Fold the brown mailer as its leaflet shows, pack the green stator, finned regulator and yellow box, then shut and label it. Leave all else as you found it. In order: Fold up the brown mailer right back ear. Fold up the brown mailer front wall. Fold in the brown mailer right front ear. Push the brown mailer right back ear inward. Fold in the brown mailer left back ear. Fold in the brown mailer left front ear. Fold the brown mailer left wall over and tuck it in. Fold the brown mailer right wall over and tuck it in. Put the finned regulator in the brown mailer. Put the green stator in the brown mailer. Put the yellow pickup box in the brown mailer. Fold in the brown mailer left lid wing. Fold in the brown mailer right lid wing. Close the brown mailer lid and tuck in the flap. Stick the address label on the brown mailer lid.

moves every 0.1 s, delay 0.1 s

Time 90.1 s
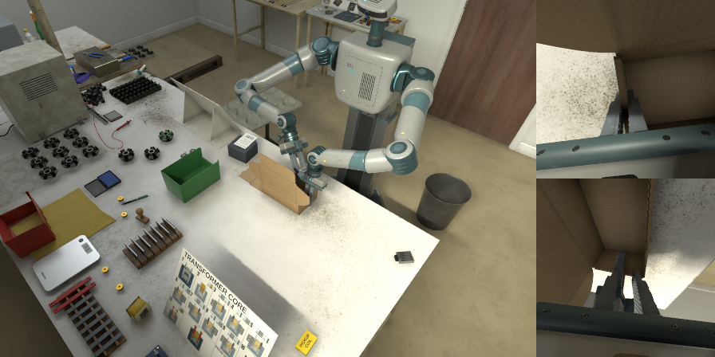C545 R536780527528575440578518560026e470731637 L543805507488598487425500567009e618705476

R472500522504483515500
R471500522504483515508e489469508
R471500522504483516500
R471499522504483516508
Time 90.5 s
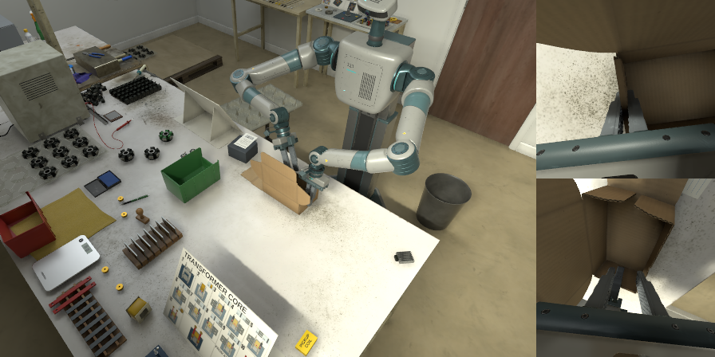C545 R525780536524584450557530577042e465717642 L544805508488598487426500567009e619705476

R472499521504483515500
R471499521504483515507
R472501520504482514500
R472502520505482514505
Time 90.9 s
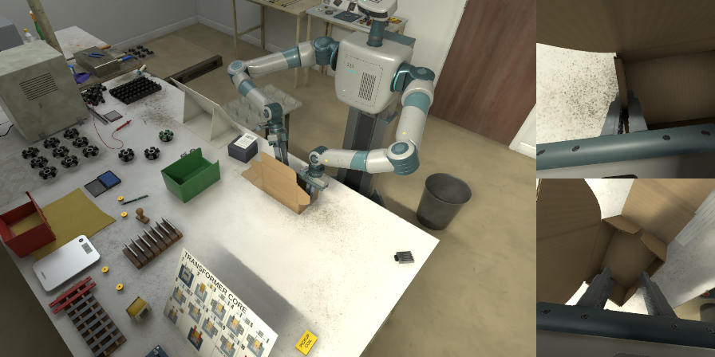C545 R515780542518589457536534587057e463711645 L544805508488598487426500568009e619705476

R473502519505482513500
R474503519505481512504
R475504517504481510500
R476507517504480509504
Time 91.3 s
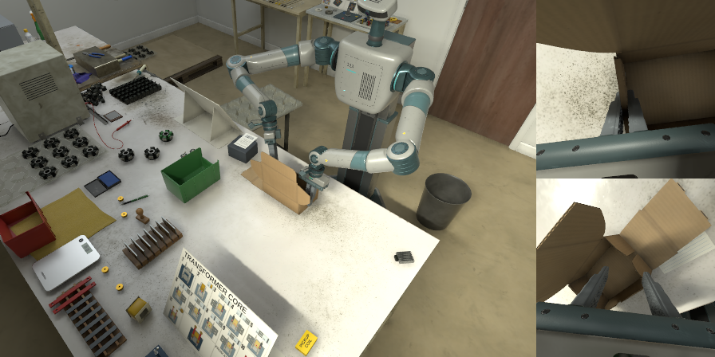C545 R504781550511594467506533594066e462705650 L544805508488598487426500568009e619706476

R477508516505480508500e498490505
R477509515505480508500
R478509514506479507500
R479510513506479506500
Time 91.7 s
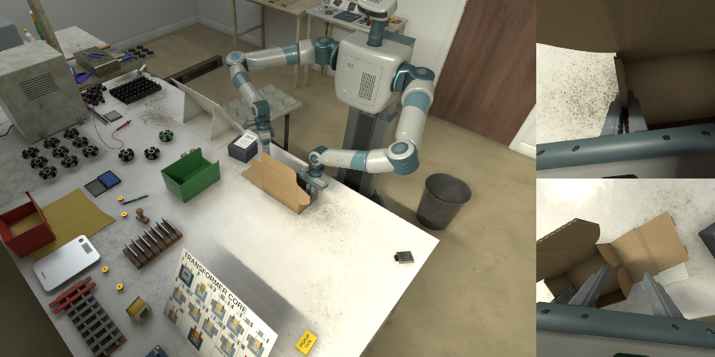C545 R495784556509596474479527594070e461702652 L544805508488598487426500568009e619705476

R479511514506478505500
R480512513506478505500
R479512513506478505500
R480513513506479505500
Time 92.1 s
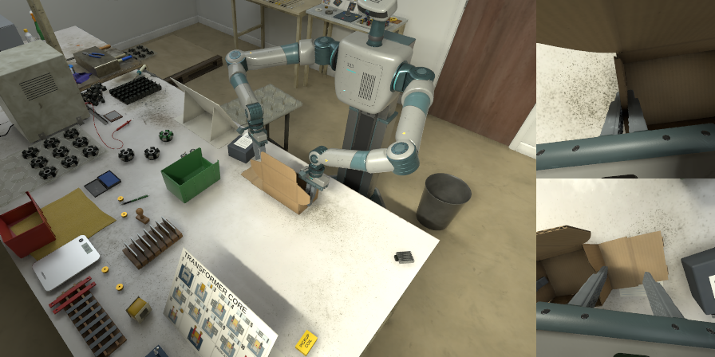C545 R488788560509598483456519588070e461702652 L544805508488598487426500568009e619706476

R481514512505481505500
R483517511505482504500
R485522509504485504500
R488529507503488503500
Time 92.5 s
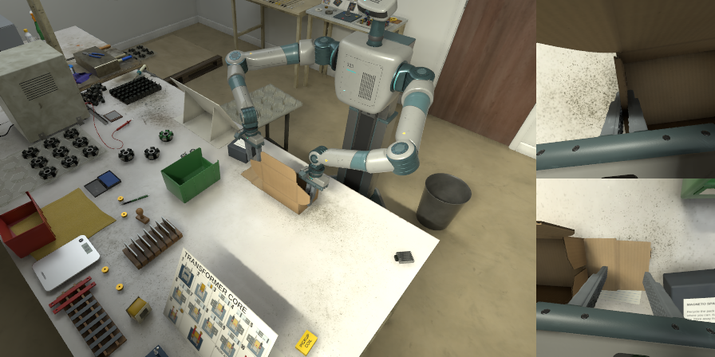C545 R481794565507599492433510573070e462703650 L544805508488598487426500568009e619706476

R493536506502493502500e503515489
R496536504501496501500e503514490
R499523502e502509492
R500510501500500501500e501505496
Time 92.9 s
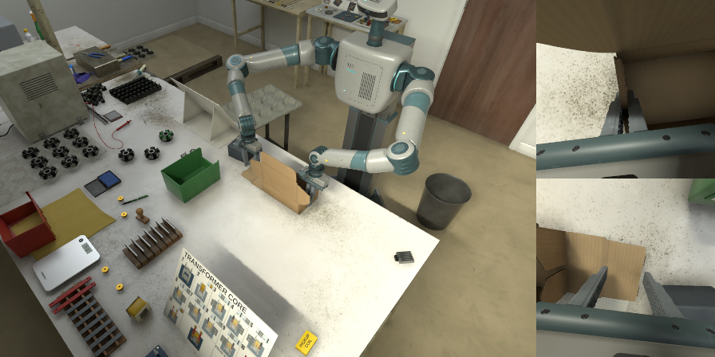C545 R478806567506600496426507567070e462707648 L543805508488598487426500568009e619705476

hold
hold
hold
hold
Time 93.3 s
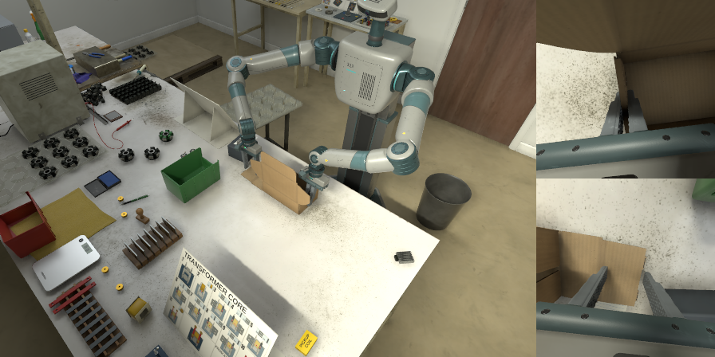C545 R477808567505600496426507567070e462707648 L543805508488598487426500568009e619706476

hold
R502497499
R503497499
hold
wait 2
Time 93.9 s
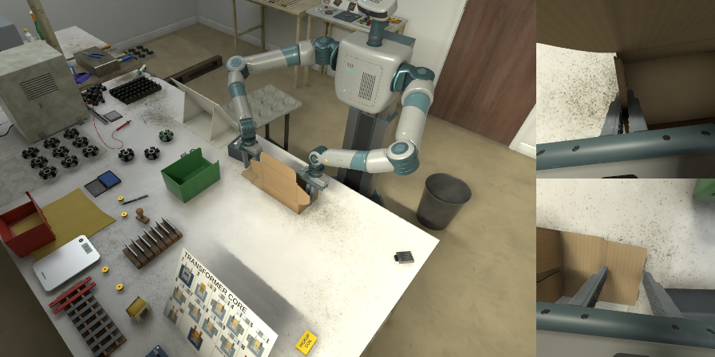C545 R478807567505600496426507567070e462707647 L543805508488598487426500568009e619706476

R502505502
R504511503
R507510500
R509506496
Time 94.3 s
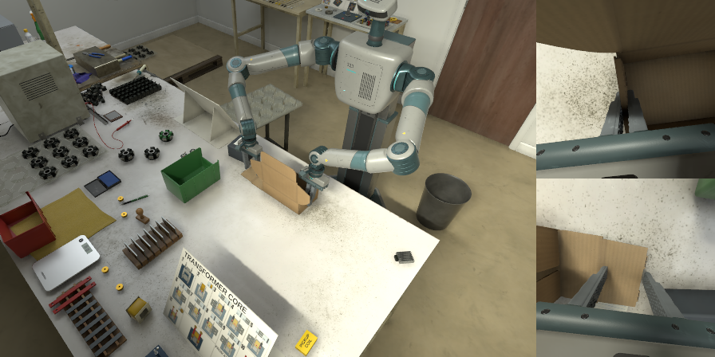C545 R478809567504600496426506567071e463708647 L543805508487598487426500568009e619706476

R510505495
R510503496
R510500496
R508496497
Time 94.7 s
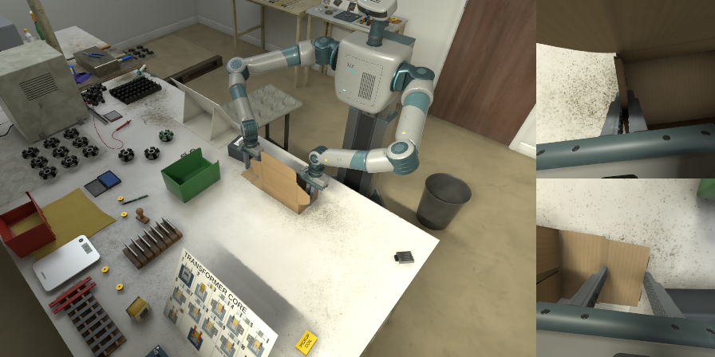C545 R479809566503600497426504567072e463708645 L543805508488598486426500568009e619706476

R508486496
R509476494
R513469490
R517468486
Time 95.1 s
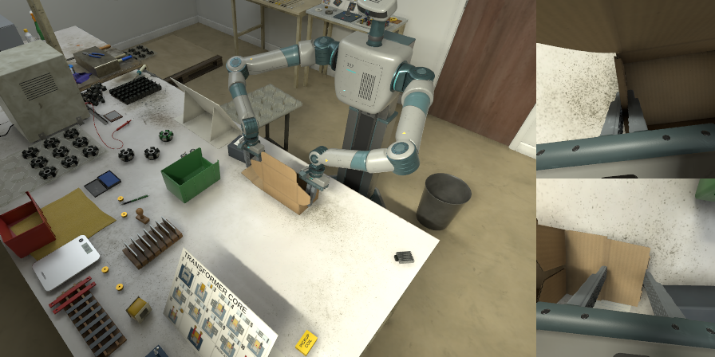C545 R480804566504600497426505568072e462707646 L544805507488598486426501568009e619705476

R522472482
R524478480499499498484
R520488484
R514498490497499498461
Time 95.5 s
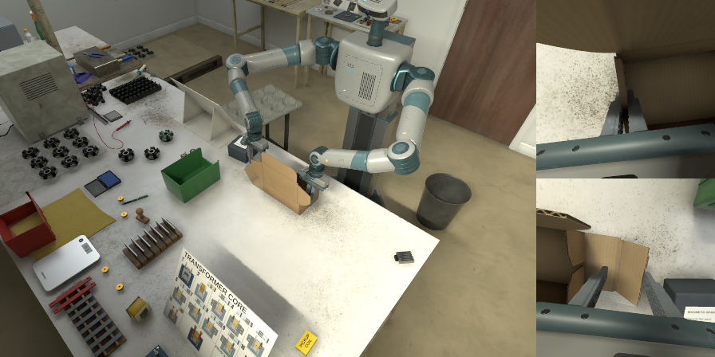C545 R486793560503600497426504567057e462702640 L544805507488598486426501568009e619705476

R504508498493500500500
R499511503490501502469
R497510505492501503500
R497507505496500503500
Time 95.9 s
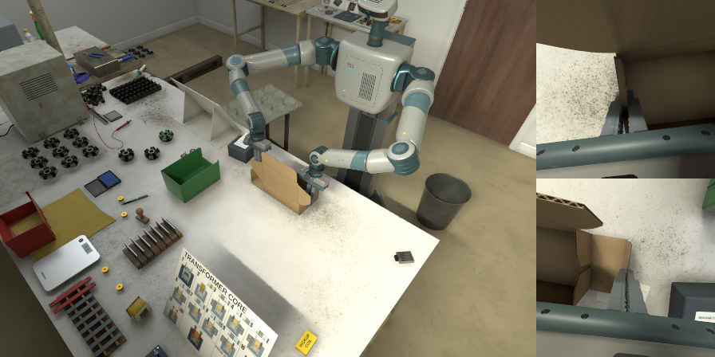C545 R487797560502599489427509567002e462705645 L544805507488598486427500568009e619705476

hold
R499504502500500502500
hold
hold
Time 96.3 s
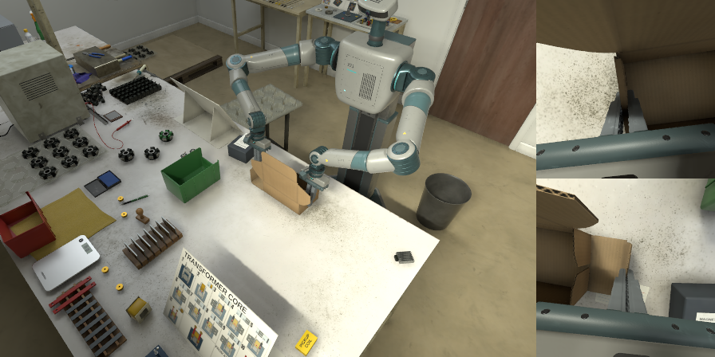C545 R486797560501599488427509567002e462705646 L544805507488598486426500568009e619705476

hold
R499493502500500500500
R500483501498500498500
R503470498495499495500e497486515
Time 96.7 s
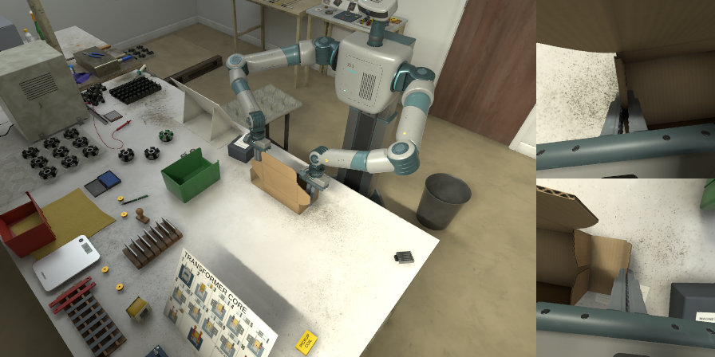C545 R486796561501599487427510568002e462705647 L544805507488598486427500568009e619705476

R509464494492500491500e498487517
R516463486489500489500e499490514
R522466481489500488510
R518476485490499490507
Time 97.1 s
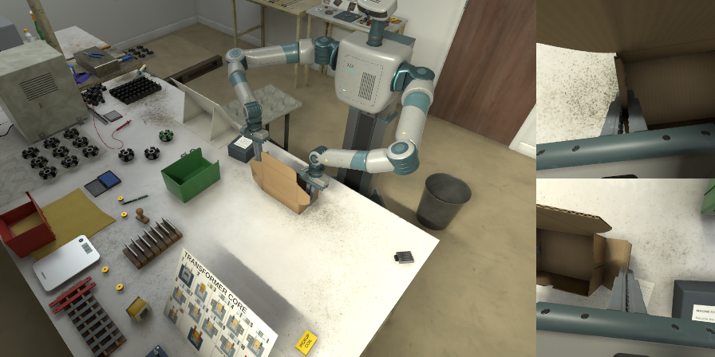C545 R490783557514596477429526565012e461700653 L544805508488598486426500568009e619705476

R506486495493500493504
R489486511496500495500
R475483524498500495500
R464489532498499495500
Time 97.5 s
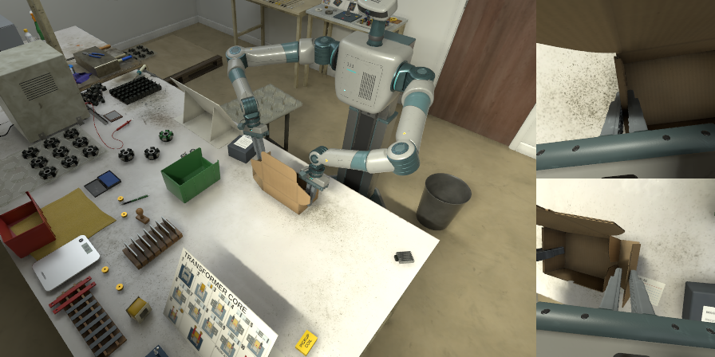C545 R488777559521593471431535563016e461699661 L544805508488598487426500568009e619705476

R461502533498498494500
R463520529498498493500
R467532521498499493495
R478543508497499492500e502520497
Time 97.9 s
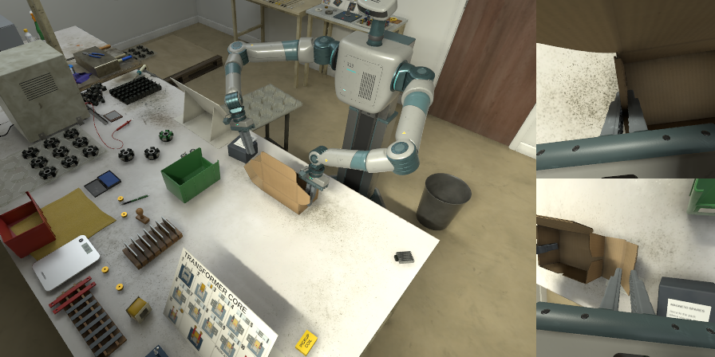C545 R474782569529590469433543561011e463701673 L544805508488598486426500568009e619705476

R491549495497499492496
R506549484496499493500
R518545477496499495495
R529535471496500496500
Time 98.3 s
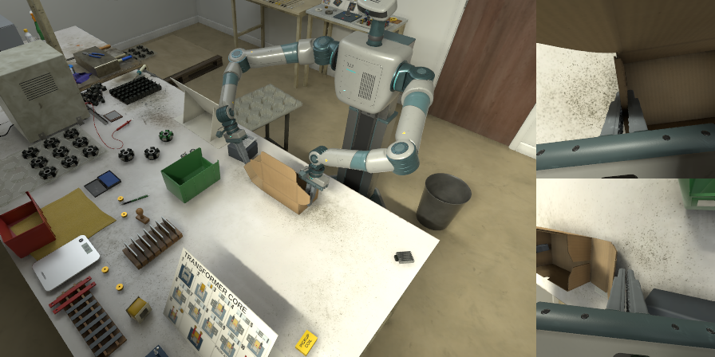C545 R474799566538586466437552558000e464710667 L543805508488598486426500568009e619705476

R536523468496501497509
R536504475494502497500
R533488485491503497526e501502506
R531479490487505497500
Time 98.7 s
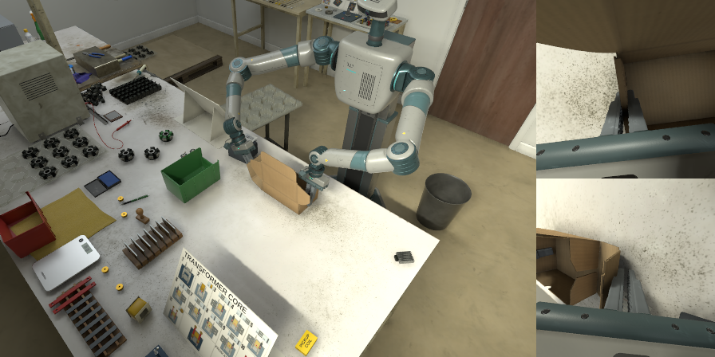C545 R486803557541581459440558555028e465716663 L544805507488598486426500568009e619705476

R532477490485506496532
R527472488487506496500
R520468488490505497500
R512474491
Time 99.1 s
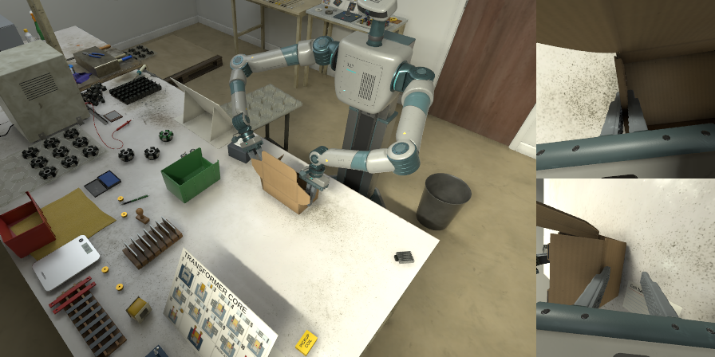C545 R495795553540572444446568549060e465715670 L544805508487598487427499568009e620706476

hold
hold
R501499500
hold
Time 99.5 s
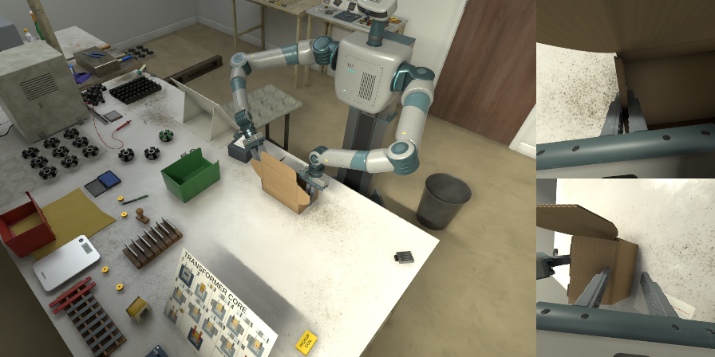C545 R496791552541571442447570548060e465714670 L543805508488598487427500568009e619706476

R502499499500500501500
R509496494503501504500
R515492488505501507496
R518493484506501508500
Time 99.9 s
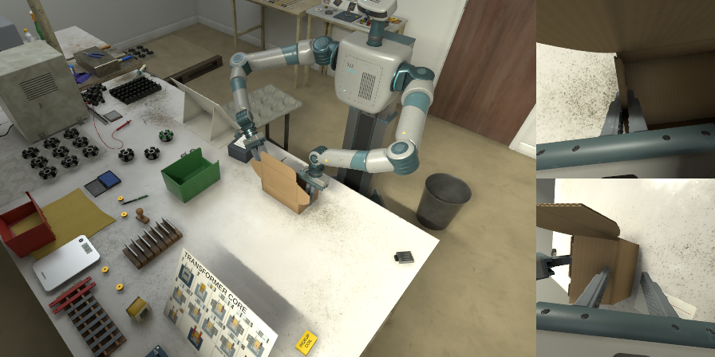C545 R498790550537574444445566551059e464712667 L543805508488598486427500568009e619706476

R517497484505501507488e495491471
R516501487506500507500e496493470
R515503489507500508497e498497467
R512505491510499511500e498496464
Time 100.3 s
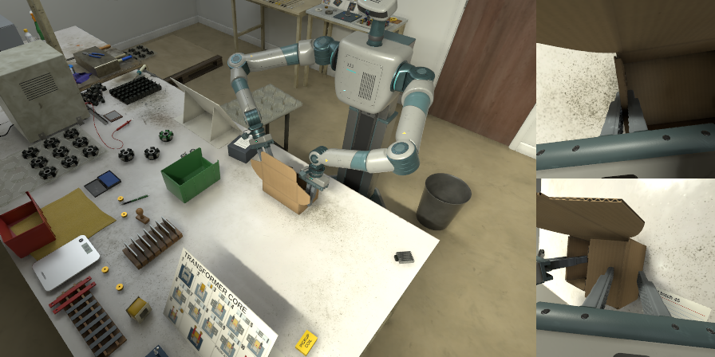C545 R503790545530581449440557555043e463709658 L544805507488598486426500568009e619705476

R508507495513500514500
R504508497514500516500
R503508499515500516496
R501511500515500517500
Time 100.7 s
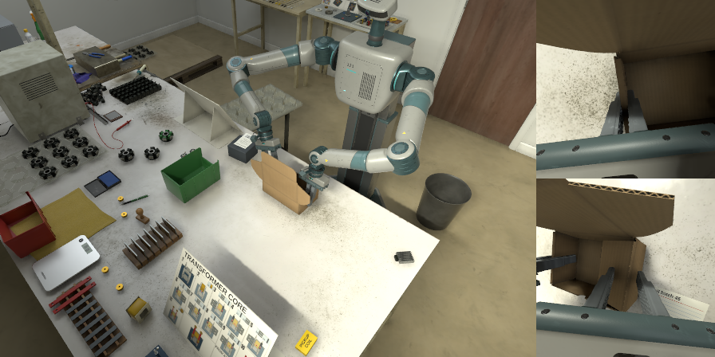C545 R505792543515592463431537563039e463707644 L544805507488598486426500568009e619705476

R500513500516500517500
R500514500516500517500
R500514500515500516500
R501515501511500512500
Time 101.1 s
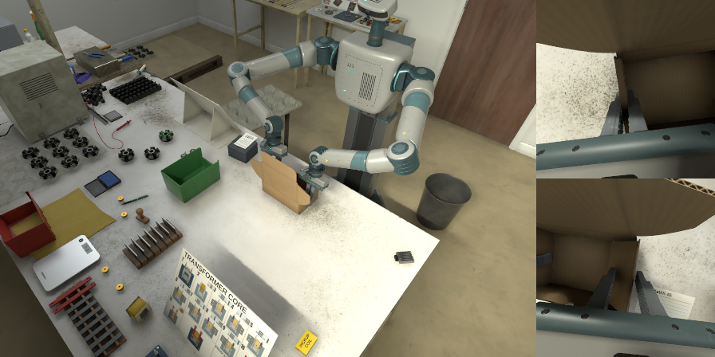C545 R505797543496598481427510567039e466706626 L544805507488598486426500568009e619705476

R501518502506500507500
R500519502503500504500
R499518502502500502490
R497512504
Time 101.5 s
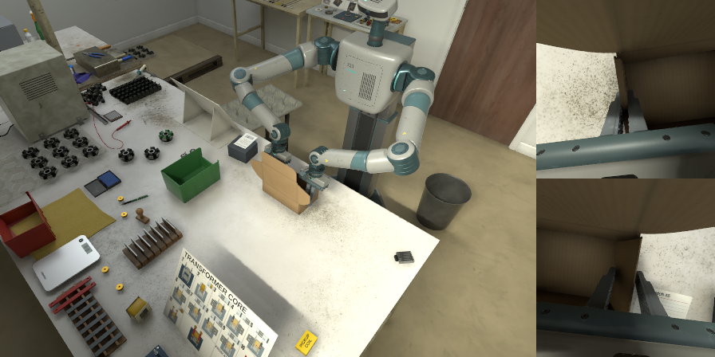C545 R505803543489599487426501568030e468709619 L544805508488598487426500568009e619706476

R494508506500500501490
R493504507500500501481
R494502506500500500490
R497500504501500500492
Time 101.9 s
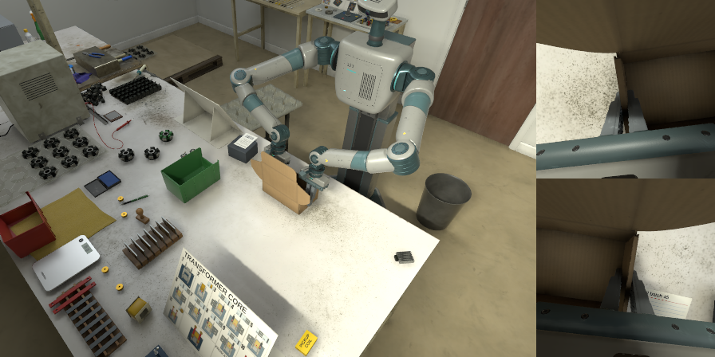C545 R504805545489598486426501568014e468710621 L543805508487598487426500568009e619706476

R497500504501500500493
R499500503500500500494
R499499502500500500495
R499499502500500500495
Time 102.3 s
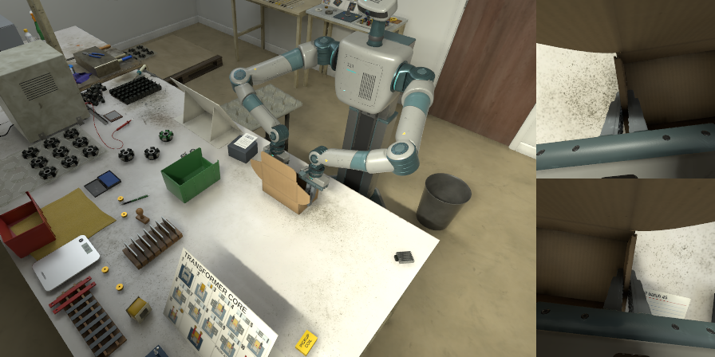C545 R503805545489598487426501568009e468710622 L543805508487598487426500568009e619706476

hold
hold
hold
hold
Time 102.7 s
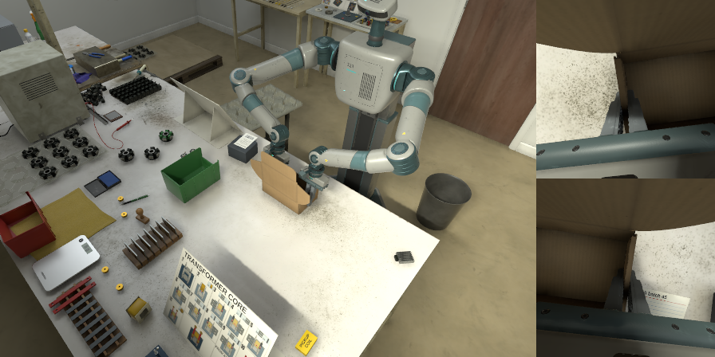C545 R503805545488598487426500568008e468710621 L543805508488598487426500568009e619706476

hold
L501499500500500500500
hold
hold
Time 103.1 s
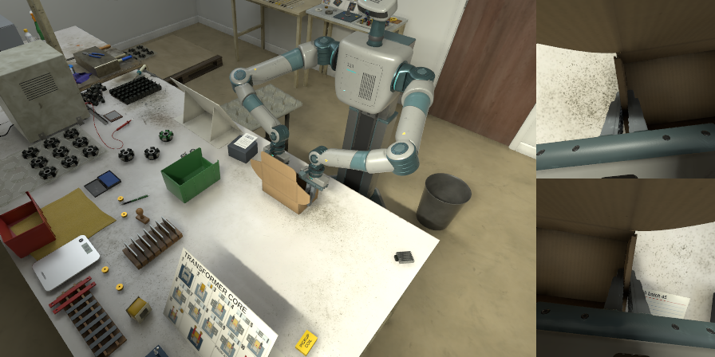C545 R503805545488598487426500568008e468710621 L543805508488598487426500568009e619706476

hold
hold
L501499501
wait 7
L501499500500500500515
